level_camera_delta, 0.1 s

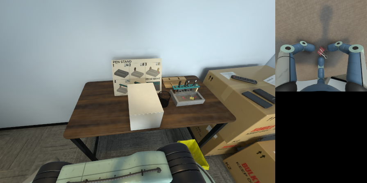R -454 916 -27, 0 100 0, -100 0 -7, 37, tips 0 -27 132, 23 13 132, -23 13 132. Base. Head -58 42. Camera 1385, 0 67 74, 100 0 0

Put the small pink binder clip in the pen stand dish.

R500504500500500500492t500504501i496499501m504499501 B500500500
